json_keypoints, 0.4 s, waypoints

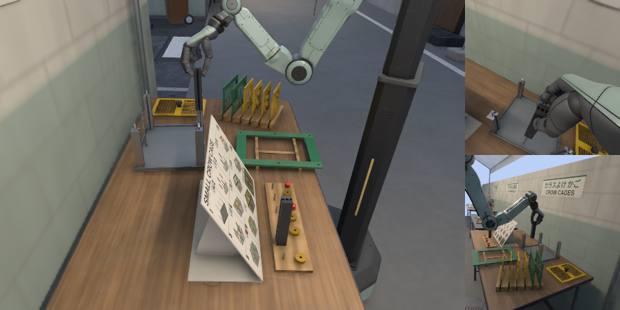R 532 289 321, -17 25 -95, 83 56 0, 23, tips 19 36 148, 31 77 150, 8 77 150, -13 52 68. Base. Camera -148 1260 737, 40 -74 -55, -87 -49 3
{"arm": {"points": [551.7, 259.0, 435.8, 513.9, 277.0, 321.4, 549.4, 300.9, 321.4], "thumb": [19.4, 35.5, 148.4], "index": [30.9, 77.4, 149.9], "middle": [7.8, 77.3, 149.8], "ring": [-13.4, 52.2, 67.6]}, "base": [0.0, 0.0, 0.000]}

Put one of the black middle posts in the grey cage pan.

{"arm": {"points": [547.9, 258.1, 323.4, 518.5, 280.6, 208.4, 541.8, 296.3, 209.0], "thumb": [20.4, 52.5, 143.4], "index": [28.9, 67.4, 146.9], "middle": [7.4, 69.1, 146.6], "ring": [-13.3, 52.3, 67.6]}}
